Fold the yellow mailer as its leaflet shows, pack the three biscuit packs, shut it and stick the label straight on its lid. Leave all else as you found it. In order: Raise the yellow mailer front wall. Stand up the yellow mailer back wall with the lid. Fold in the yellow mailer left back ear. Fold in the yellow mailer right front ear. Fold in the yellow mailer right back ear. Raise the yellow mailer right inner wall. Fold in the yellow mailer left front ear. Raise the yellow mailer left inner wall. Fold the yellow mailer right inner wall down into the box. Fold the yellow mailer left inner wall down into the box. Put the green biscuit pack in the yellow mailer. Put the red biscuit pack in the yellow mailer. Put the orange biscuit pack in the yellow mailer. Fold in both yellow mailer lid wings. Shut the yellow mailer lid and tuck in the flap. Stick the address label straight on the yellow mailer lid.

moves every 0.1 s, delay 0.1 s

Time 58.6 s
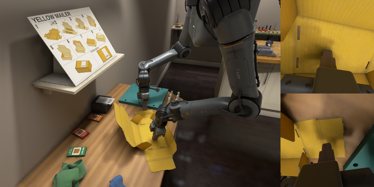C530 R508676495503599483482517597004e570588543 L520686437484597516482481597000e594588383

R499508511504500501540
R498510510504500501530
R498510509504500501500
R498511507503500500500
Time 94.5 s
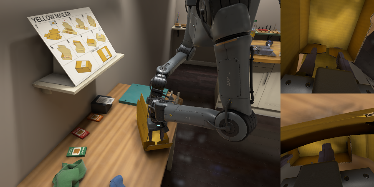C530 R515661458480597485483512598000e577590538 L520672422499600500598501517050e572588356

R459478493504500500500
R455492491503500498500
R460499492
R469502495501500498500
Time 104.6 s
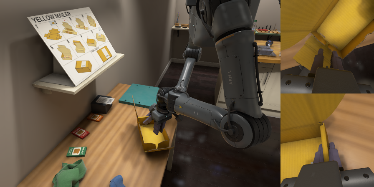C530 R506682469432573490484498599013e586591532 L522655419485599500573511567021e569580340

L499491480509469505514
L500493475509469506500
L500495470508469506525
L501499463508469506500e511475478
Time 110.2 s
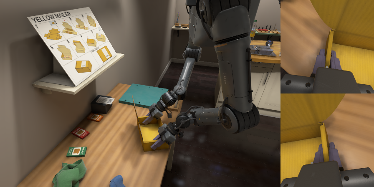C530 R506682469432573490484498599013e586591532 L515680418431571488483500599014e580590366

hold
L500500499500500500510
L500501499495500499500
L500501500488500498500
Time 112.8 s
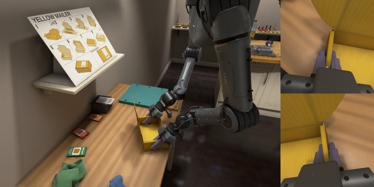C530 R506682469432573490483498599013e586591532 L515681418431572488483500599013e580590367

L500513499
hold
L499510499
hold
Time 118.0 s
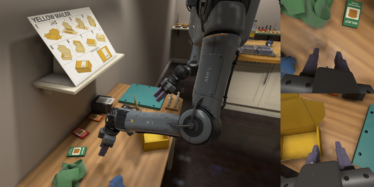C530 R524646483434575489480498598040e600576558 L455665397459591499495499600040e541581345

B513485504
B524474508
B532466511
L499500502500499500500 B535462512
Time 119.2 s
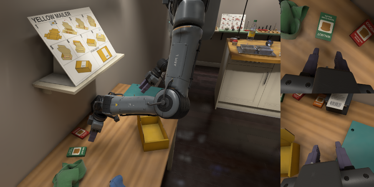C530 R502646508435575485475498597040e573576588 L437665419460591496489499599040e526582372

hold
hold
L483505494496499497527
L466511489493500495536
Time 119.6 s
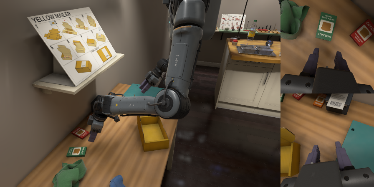C530 R502646509435575485475498597040e574576588 L437665420460591496489499599040e526582372

L458513489499503495500
L466514488505506495500
L481509492504505497500
hold
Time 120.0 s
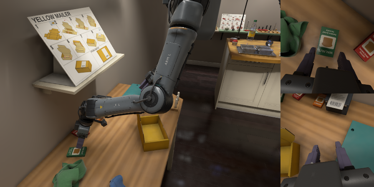C530 R502646509435575485475498597040e574576588 L420671414467594497494501600070e511582382

hold
hold
hold
hold
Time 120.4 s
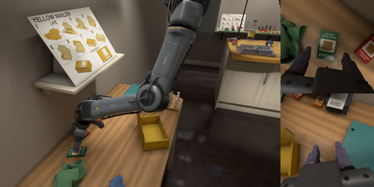C530 R502646509435575485475498597040e574576588 L420671414467594498495501600076e511582382

L493515500
L486530501
L487528503
L492520501
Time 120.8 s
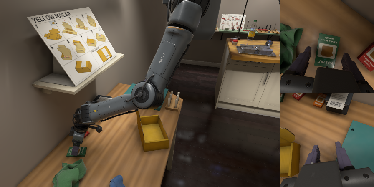C530 R502646509435575485475498597040e574576588 L416680415467594498495501600076e505582389

L495514499
L496509499
L498505500
hold
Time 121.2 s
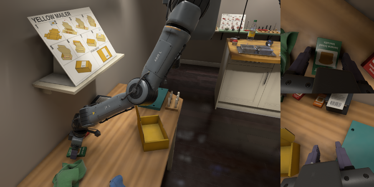C530 R502646509435575485475498597040e574576588 L414685414467594498495501600076e502582393

hold
L501500499500499500497
hold
L500500500
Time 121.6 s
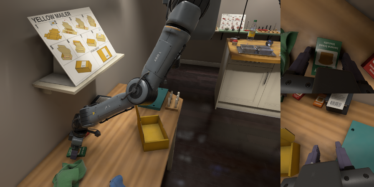C530 R502646509435575485475498597040e574576588 L414685414467594497494501600076e502582393

hold
L500500500500500500497
L500500500
L500500500500500500497
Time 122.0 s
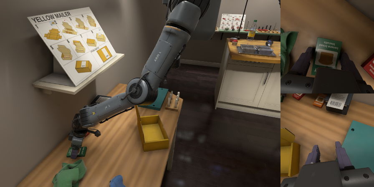C530 R502646509435575485475498597040e573576588 L414685414467594497494501600070e502582393

hold
L500500500500500500497
hold
L500500500500500500497
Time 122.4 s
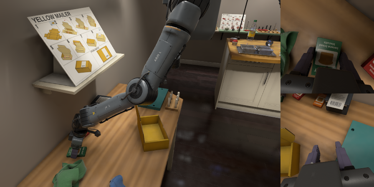C530 R502646509435575485475498597040e573576588 L414685414467594497494501600064e502582393

hold
L500500500500500500497
hold
L500500500500500500497
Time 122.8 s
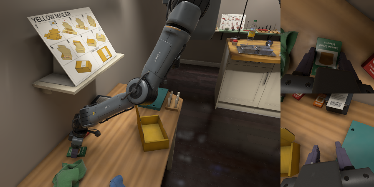C530 R502646509435575485475498597040e573576588 L414685414467594497494501600058e502582393

hold
L500499500
L500494500
L500488500
L500478500
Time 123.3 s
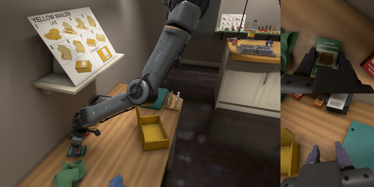C530 R502646509435575485475498597040e573576588 L414682414467594497494501600057e503582391

L500472500
L500481499e503497488
Le499498495
hold
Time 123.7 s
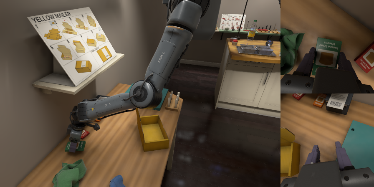C530 R502646509435575485475498597040e573576588 L414674414467594497494501600057e505581386

hold
L516484491499500501500
L534469480497500503500
L548470473497500502500
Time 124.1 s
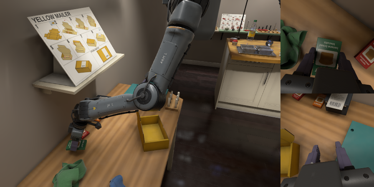C530 R502646509435575485475498597040e573576588 L421668410465594495494503600057e514581377

L552475475498500502500
L554477476498500502500
L556479475498500501500e542474459
L556481477
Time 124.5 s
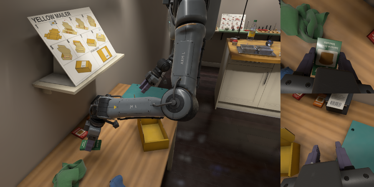C530 R502646509435575485475498597040e573576588 L445657399463592492494506600057e535574359

L557482478499500501500
L559484479499500501500
L559484480499500501500
L558484483e512441467
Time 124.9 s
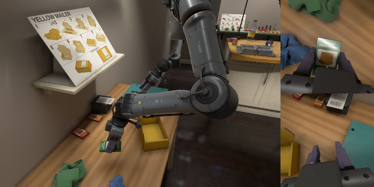C530 R502646509435575485475498597040e573576588 L471649390461592491493507600057e549553342

L559485486499500500500e501440472
L561487488e494446480
L561488492499499501500e486458487
L561490498e489478494
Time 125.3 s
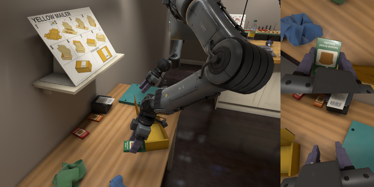C530 R502646509435575485475498597040e573576588 L498643385461592490493508599057e546529333

L560492504e509500501
L555498519500498500500e534525510
L547505534500497500500e553543520
L528512549501497500500
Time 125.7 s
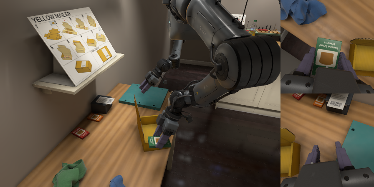C530 R502646509435575485475498597040e573576588 L522642393461592489491508599057e558537336

L509517557501497499500
L494520560502498499500
L485522559502498499500
L481523556502498499500
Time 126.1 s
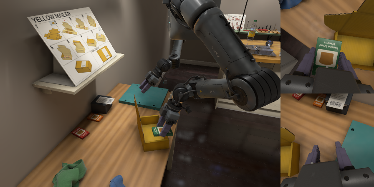C530 R502646509435575485475498597040e574576588 L522651418463592490487506599057e577563359

L479525556503498498500
L481528553504498497500
L485530548504497497500
L493531529503498498500
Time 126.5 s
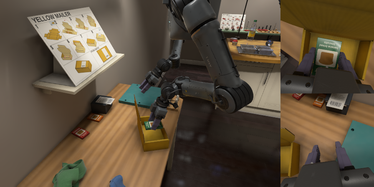C530 R502646509435575485475498597040e574576588 L514663442467594493483501599057e577581383

L498531509
L500530498
L501529499
L501524500
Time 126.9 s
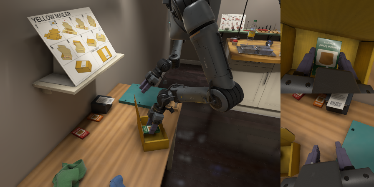C530 R502646509435575485475498597040e574576588 L513677444467594494483500598057e575583387

L501519499
L500514499
L500510500
L500505500
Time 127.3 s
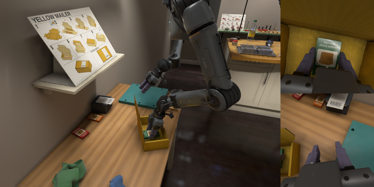C530 R502646509435575485475498597040e574576588 L513684444467594494483500598057e575584389

L500502500500500500515
hold
hold
hold
hold
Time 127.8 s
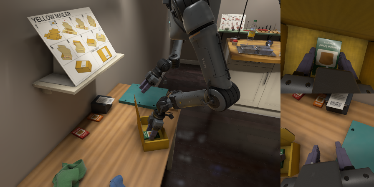C530 R502646509435575485475498597040e573576588 L513684444467594494483500598057e575584390

hold
hold
hold
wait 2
L501489500
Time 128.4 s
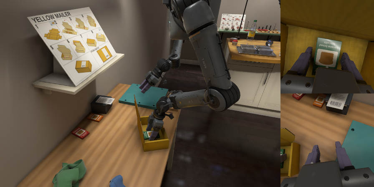C530 R502646509435575485475498597040e573576588 L513684444467594494483500598072e575584390

L501478500500500500503
L502473500
L503470501
L504468501
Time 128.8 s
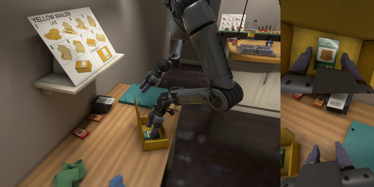C530 R502646509435575485475498597040e573576588 L514675444467594494483500599072e577582386

L504468498499501501500e501496491
L505465482494508505500e501491480
L508462464489514509500
L511464452489514509500
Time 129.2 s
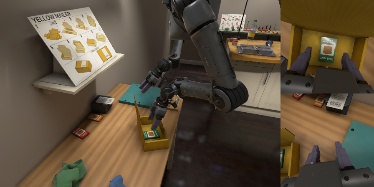C530 R502646509435575485475498597040e573576588 L516659439462592492491505599075e578577378

L510467446491512508500e511460452
L508468442492511507500e505452448
L507469441493510506500
L503471442493509505500
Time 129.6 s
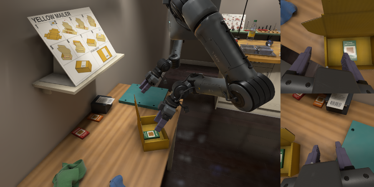C530 R502646509435575485475498597040e573576588 L521644415451586488508518598075e578557354

L501473442493509504500
L496474441494509504500
L488476442494510504500
L474481449495511503500e426450475
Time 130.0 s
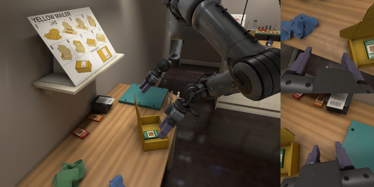C530 R502646509435575485475498597040e573576588 L520632389444582488520528594075e557531334

L461487458495511502500
L448497475496510501500
L442508497498509499500
L441515513499507498500
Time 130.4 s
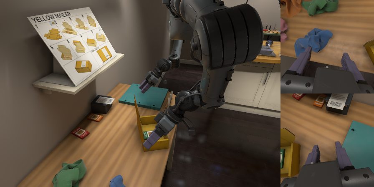C530 R502646509435575485475498597040e574576588 L501628375440580493535534587075e534517331

L444518523501506498500
L448520530502505498500
L450521533502504498500e514546508
L452522536503504497500
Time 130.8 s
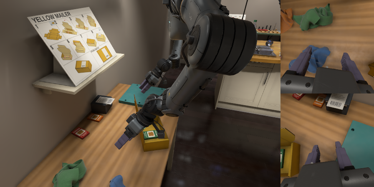C530 R502646509435575485475498597040e574576588 L476637385441581499542532585075e539531333

L453523539503504497500
L456523540503504497500
L457524541504503497500
L457524541504503497500
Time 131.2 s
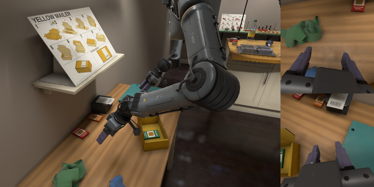C530 R502646509435575485475498597040e574576588 L455647403444583506548526584075e538557345

L458524542504503497500
L459524543504502497500
L460524544505502497500
L461524545505502497500
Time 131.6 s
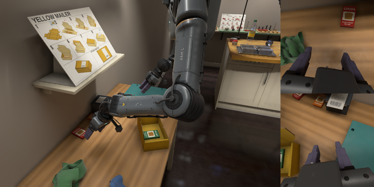C530 R502646509435575485475498597040e574576588 L436658422449585513552519583075e525576364

L462525545506501497500
L465525546509499495500
L470524542510498493500
L482515525507498495500
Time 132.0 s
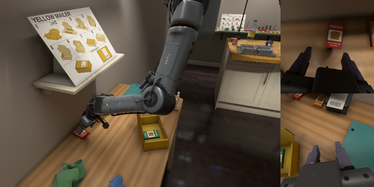C530 R502646509435575485475498597040e574576588 L420669442454586523553505584075e510584387

L495505507
hold
L501500498
hold
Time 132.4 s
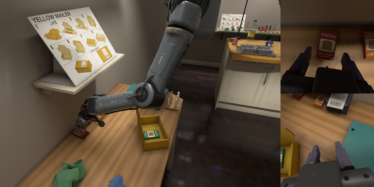C530 R502646509435575485475498597040e574576588 L417672446457586526552500585075e508584390

hold
hold
L500500499
hold
hold
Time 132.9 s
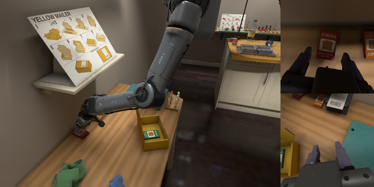C530 R502646509435575485475498597040e573576588 L417672446457586526552500585075e508584390

hold
L492514505500501500500
L484527511
L484525512
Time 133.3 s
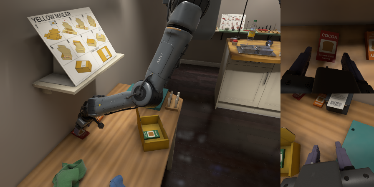C530 R502646509435575485475498597040e574576588 L413678448457586527553500585075e504584396

L490518507
L494513502
L495509502
L497505502
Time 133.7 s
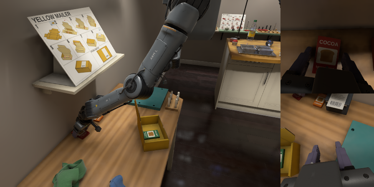C530 R502646509435575485475498597040e574576588 L410684451457586527553500585075e499583404

L499501500
hold
hold
hold
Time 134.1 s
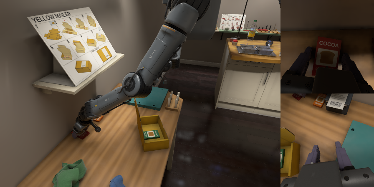C530 R502646509435575485475498597040e574576588 L409685451457586527553500585075e497582406

L500500500500500500497
hold
L500500500500500500496
L500500500500500500497
hold
L500500500500500500497
